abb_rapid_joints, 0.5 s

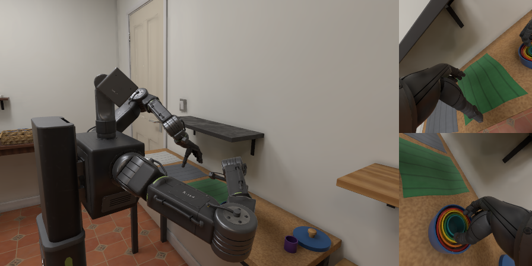R joints 45 77 -43 130 70 -65 25, 446 -255 71, 0 0 -100, 90 43 0, 48, tips 13 12 104, 18 70 105, 4 75 105, -10 73 102, -23 74 92. L joints 128 16 -105 122 83 -77 106, 415 -23 171, 0 0 -100, -100 0 0, 81, tips 13 10 103, 18 -89 104, 3 -90 105, -11 -90 102, -24 -88 86. Torso joints 615. Base. Camera -205 -803 519, 63 75 -20, 77 -64 3
T_ROB_R: MoveAbsJ [45.5,76.6,-42.5,129.6,70.1,-64.7,25.1], vmax, fine, tool0;
T_ROB_R: g_MoveTo 48.0;
T_ROB_R: Set_thumb [13.2,11.9,104.3];
T_ROB_R: Set_index [17.7,70.5,105.2];
T_ROB_R: Set_middle [3.6,74.6,105.2];
T_ROB_R: Set_ring [-10.4,73.5,102.2];
T_ROB_R: Set_little [-23.2,74.5,91.9];
T_ROB_L: MoveAbsJ [127.9,16.4,-105.2,121.6,82.8,-76.9,105.9], vmax, fine, tool0;
T_ROB_L: g_MoveTo 80.6;
T_ROB_L: Set_thumb [12.6,10.4,103.3];
T_ROB_L: Set_index [17.7,-89.1,104.2];
T_ROB_L: Set_middle [3.4,-89.6,105.2];
T_ROB_L: Set_ring [-10.5,-90.1,102.1];
T_ROB_L: Set_little [-23.7,-87.9,85.7];
Set_torso [614.9];
Set_base [0.0,0.0,0.0];

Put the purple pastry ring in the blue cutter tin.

T_ROB_R: MoveAbsJ [41.8,88.9,-41.2,119.8,86.0,-53.9,5.9], vmax, fine, tool0;
T_ROB_R: g_MoveTo 54.6;
T_ROB_R: Set_thumb [12.9,5.8,104.2];
T_ROB_R: Set_index [17.7,73.6,105.2];
T_ROB_R: Set_middle [3.6,73.4,105.1];
T_ROB_R: Set_ring [-10.4,73.3,102.2];
T_ROB_R: Set_little [-23.3,74.6,92.0];
Set_base [0.2,0.1,0.0];
